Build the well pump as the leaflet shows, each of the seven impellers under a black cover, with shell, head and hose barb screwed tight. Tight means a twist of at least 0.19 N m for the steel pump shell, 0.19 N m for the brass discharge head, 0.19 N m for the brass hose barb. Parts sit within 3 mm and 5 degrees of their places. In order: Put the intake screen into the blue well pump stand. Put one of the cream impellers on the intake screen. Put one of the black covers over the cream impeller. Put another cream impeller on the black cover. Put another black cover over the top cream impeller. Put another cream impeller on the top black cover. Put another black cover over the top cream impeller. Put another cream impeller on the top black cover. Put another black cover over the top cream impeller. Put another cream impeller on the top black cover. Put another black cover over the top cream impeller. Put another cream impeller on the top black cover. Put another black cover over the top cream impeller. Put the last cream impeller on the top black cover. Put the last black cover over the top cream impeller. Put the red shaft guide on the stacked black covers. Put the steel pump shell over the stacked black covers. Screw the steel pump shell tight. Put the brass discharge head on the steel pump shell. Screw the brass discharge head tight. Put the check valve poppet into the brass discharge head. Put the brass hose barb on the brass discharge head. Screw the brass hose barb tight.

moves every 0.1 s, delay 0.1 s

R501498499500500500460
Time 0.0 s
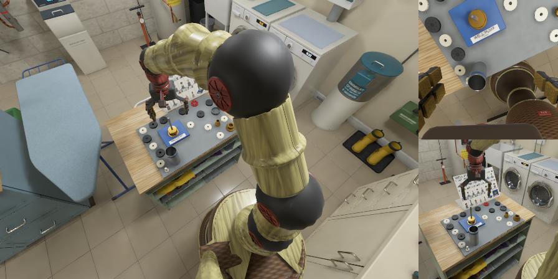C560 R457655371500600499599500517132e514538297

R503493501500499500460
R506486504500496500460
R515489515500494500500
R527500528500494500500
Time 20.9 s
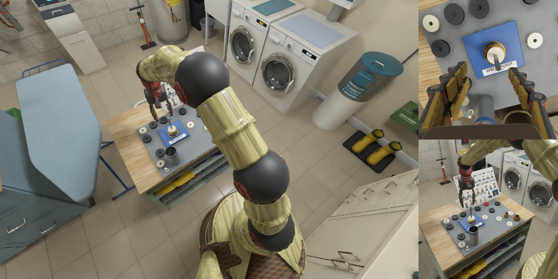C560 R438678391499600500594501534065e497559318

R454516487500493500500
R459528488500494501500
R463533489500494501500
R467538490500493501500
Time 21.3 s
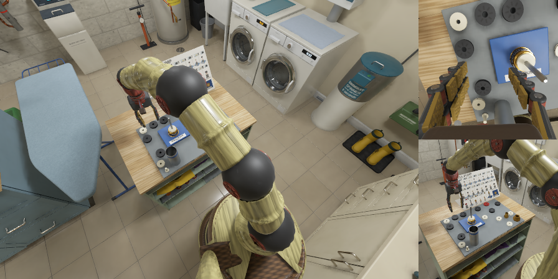C560 R421686386500600500591500542065e488566318

R470542491500493501500
R476545492500494501500
R480546493500494501500
R488540496501493501500
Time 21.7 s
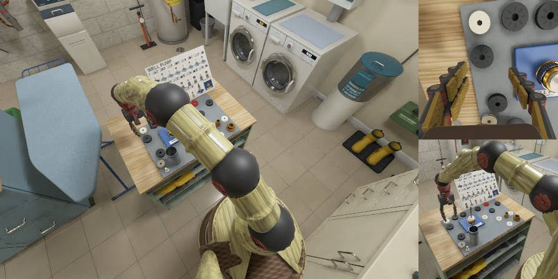C560 R409704383501600499586500550065e477580321

R494531497501494501500
R499518498501496501500
R501508499
hold
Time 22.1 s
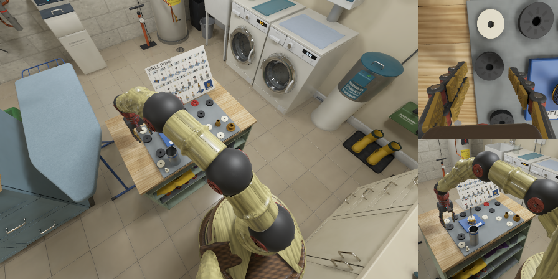C560 R406716382501600500582499557065e472589322

hold
hold
R501504500
R502509500
R502515500
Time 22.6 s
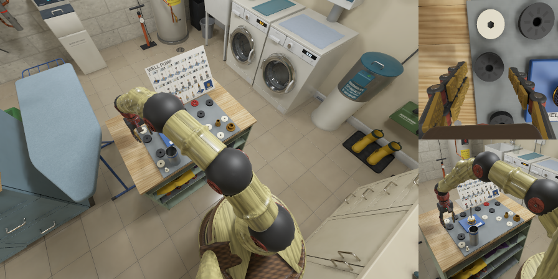C560 R406717382500600500582500557065e472590323

R502515500500500501500
R502512499
R502506499
R501501499
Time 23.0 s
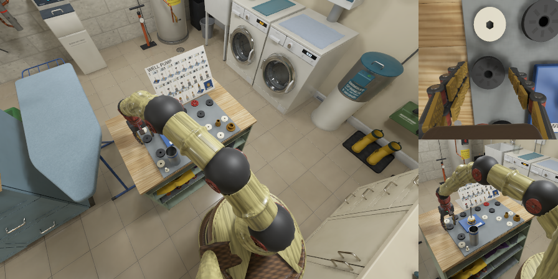C560 R406724382500600500582500557065e471594324

hold
hold
R501498499500500500478
hold
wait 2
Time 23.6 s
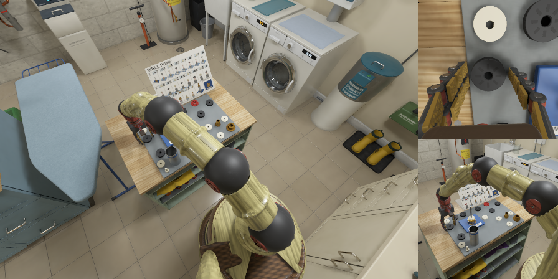C560 R406725383500600500582500557065e471594324

hold
hold
hold
hold
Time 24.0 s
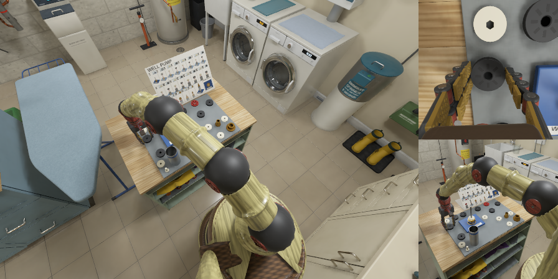C560 R406725383500600500582500557052e471594324

hold
hold
hold
hold
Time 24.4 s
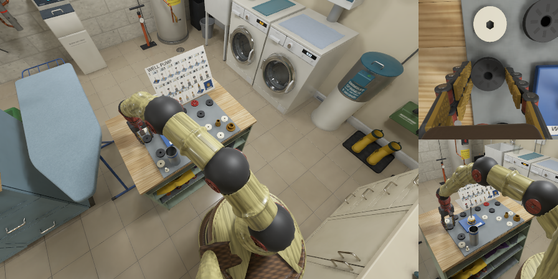C560 R406725383500600500582500557052e471594324

R501493499
R502486499
R503472500
R506461500
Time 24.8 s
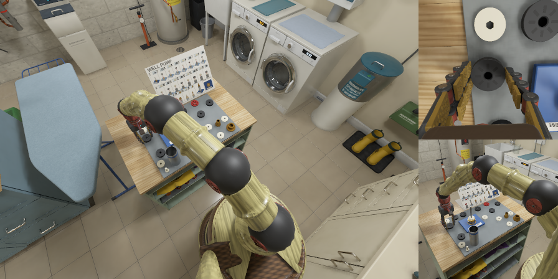C560 R407721382500600500582500557052e472593324

R510452502
R516450502
R522451505
R527453506
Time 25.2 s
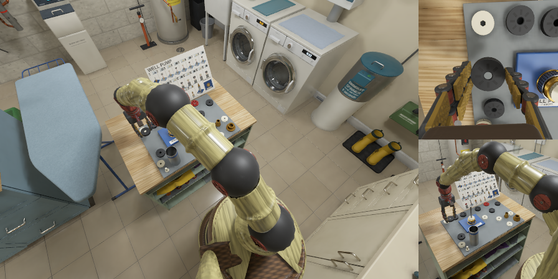C560 R411703384499600501582500557052e477581321

R532457508
R536460508
R540464509
R542468510
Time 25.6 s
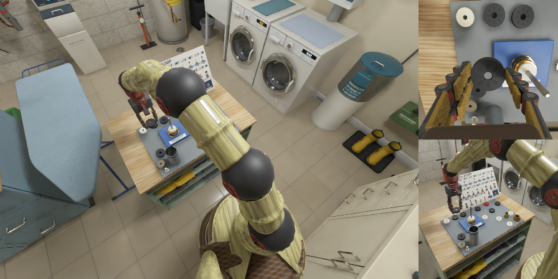C560 R424686387499600500582501557052e487568318

R546475511
R547482511
R538495509
R526506506
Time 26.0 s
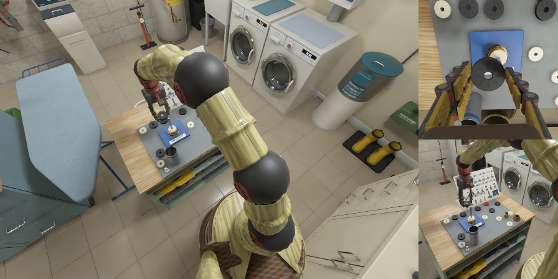C560 R441677391499600500582501557052e498558317

R512511502
R504507500
hold
hold
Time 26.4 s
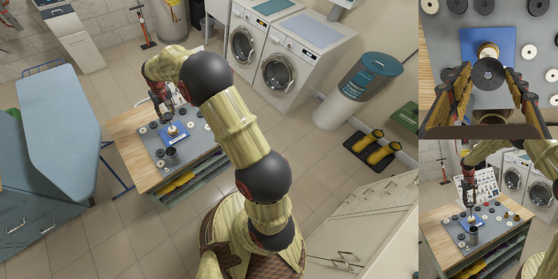C560 R445681392500600500582500557052e500559318

hold
hold
R501502500
R501506500
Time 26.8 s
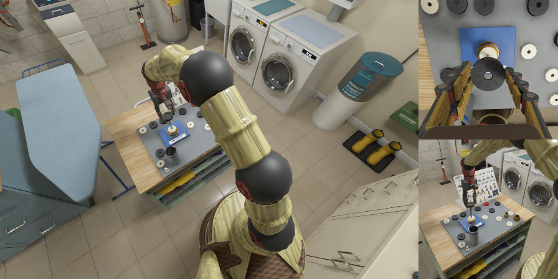C560 R446681392500600500582500557052e500558318

R502507499
R502506499
R501504499
R501506499
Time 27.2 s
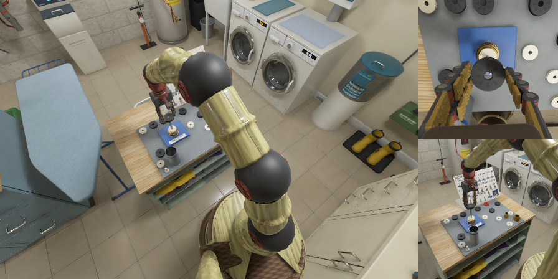C560 R446684392500600500582500557052e500560319

R501511499
R501518499
R501526499
R501532499
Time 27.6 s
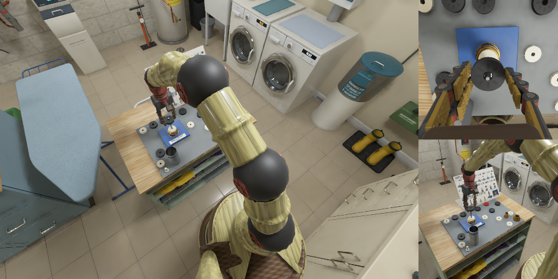C560 R446689393500600500582500557052e498562321

R502534499
R502533499
R501527499
R502522499
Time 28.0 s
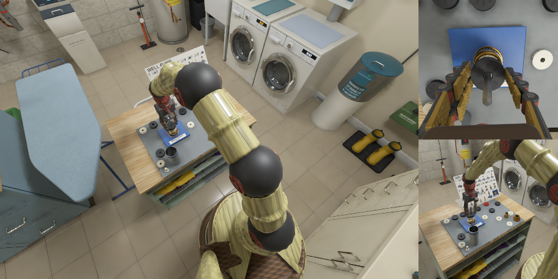C560 R446705392500600499582501557052e495569325

R501514499
R502508499501500500513
hold
hold
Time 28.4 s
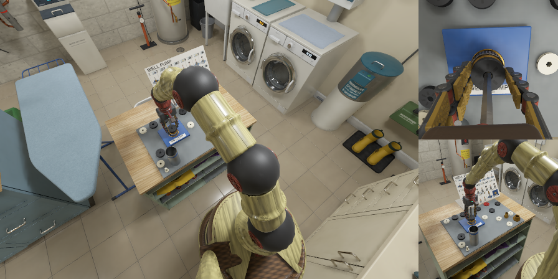C560 R446711392500600500582500557052e494573327

R501499499
hold
hold
hold
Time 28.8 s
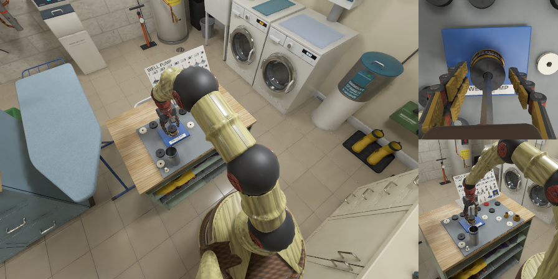C560 R446712392500600500582500557065e494573327

hold
R501490499
R501481499
R501466500
R502456499
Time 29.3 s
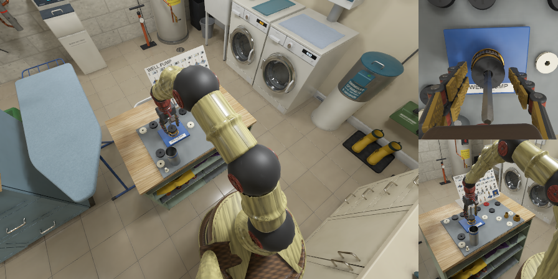C560 R446708392500600500582500557065e495571326

R502448499
R503447498499500500492
R509448499
R519453499
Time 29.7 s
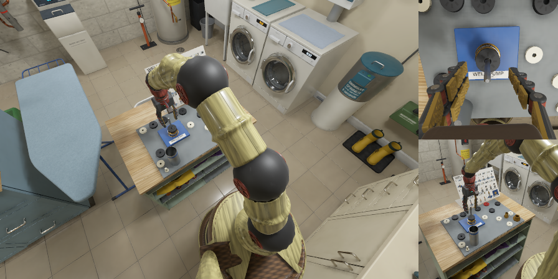C560 R446689392499600501582500557065e499562320

R535469498
R547487497
R552504496
R551513497
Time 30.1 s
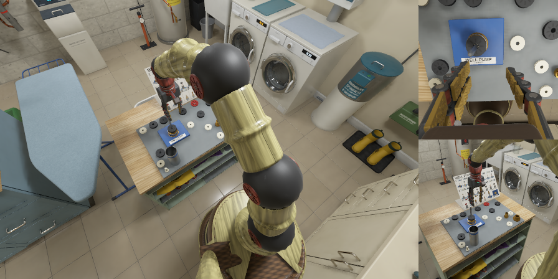C560 R458676392499600500582501557057e508552315

R550520497
R548522497
R547524496
R546526496
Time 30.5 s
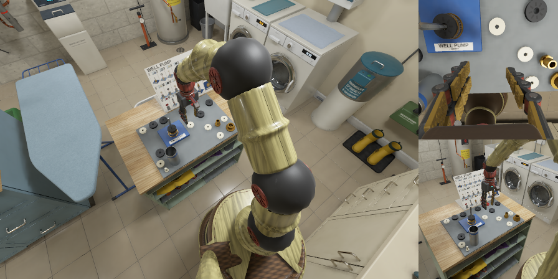C560 R476683391499600500582501557057e516551315

R545528497
R545529497
R544530497
R543531497501500499500
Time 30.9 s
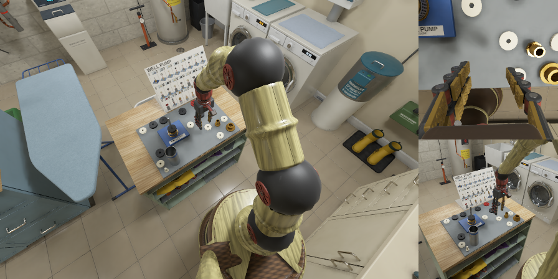C560 R497696389499600499582501557057e523553319

R541532497
R539533497
R531529498
R521523498
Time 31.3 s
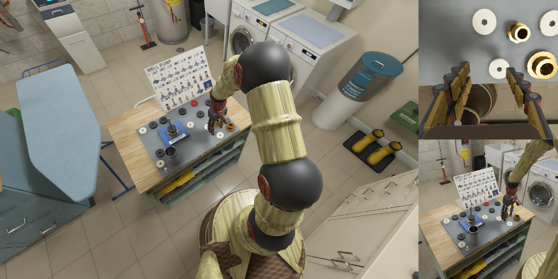C560 R513710388499600500582501557057e529558325

R510513499
R504506499
R501502499
hold
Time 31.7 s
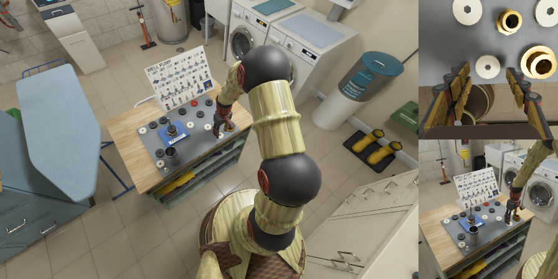C560 R518717387499600500582501557057e530562328

hold
hold
R501503500
R501508500
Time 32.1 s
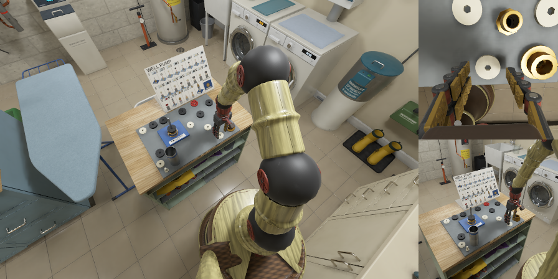C560 R519718388500600500582500557057e530562328

R500513500
R500513500
R500511499
R501506500
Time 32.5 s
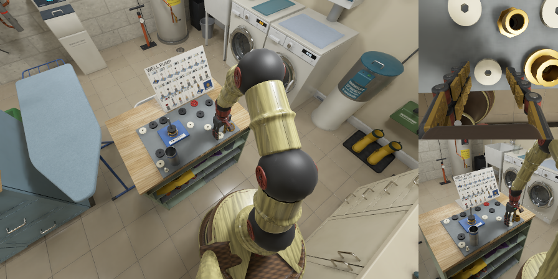C560 R518724388500600500582500557057e530566331

hold
R501499499
R501498499500500500477
hold
hold
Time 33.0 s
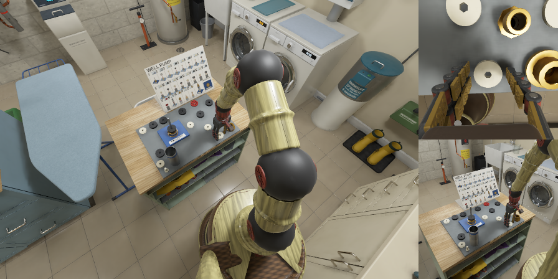C560 R518725388500600500582500557057e529567332

R501499499
hold
hold
hold
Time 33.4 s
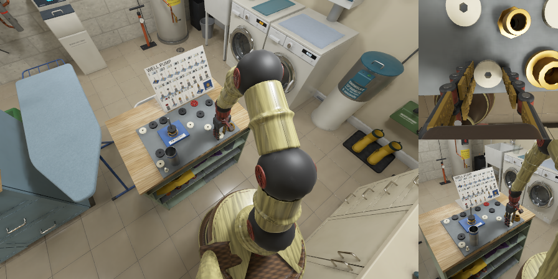C560 R518725388500600500582500557043e529567332

hold
hold
hold
hold
